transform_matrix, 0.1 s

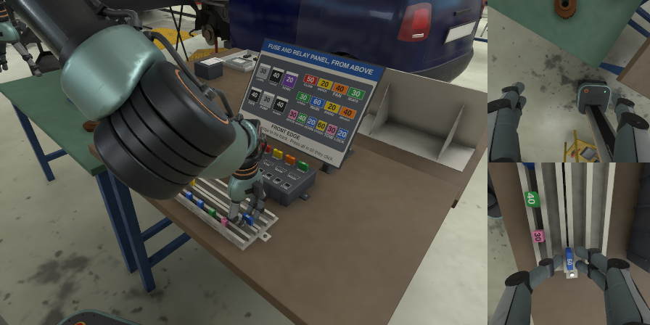R 279 -488 899, 8 -4 -100, 90 -43 9, 19, tips 0 -18 145, 12 17 147, -12 17 146. L 514 360 1084, 0 0 -100, 0 -100 0, 126, tips 0 75 145, 12 -74 147, -12 -74 147. Base. Camera -226 -625 1442, 78 23 -59, 29 -96 1
right matrix: 0.435 0.897 0.084 0.279 0.900 -0.433 -0.044 -0.488 -0.003 0.095 -0.995 0.899; gripper: 0.019; thumb: 0.000 -0.018 0.145; index: 0.012 0.017 0.147; middle: -0.012 0.017 0.146
left matrix: 1.000 0.000 -0.002 0.514 0.000 -1.000 0.000 0.360 -0.002 0.000 -1.000 1.084; gripper: 0.126; thumb: 0.000 0.075 0.145; index: 0.012 -0.074 0.147; middle: -0.012 -0.074 0.147
base: 0.000 0.000 0.000

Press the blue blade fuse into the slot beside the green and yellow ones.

right matrix: 0.435 0.897 0.084 0.279 0.900 -0.433 -0.045 -0.488 -0.004 0.095 -0.995 0.899; gripper: 0.017; thumb: 0.000 -0.016 0.145; index: 0.012 0.015 0.147; middle: -0.012 0.015 0.146
left matrix: 1.000 0.000 -0.001 0.514 0.000 -1.000 -0.001 0.360 -0.001 0.001 -1.000 1.084
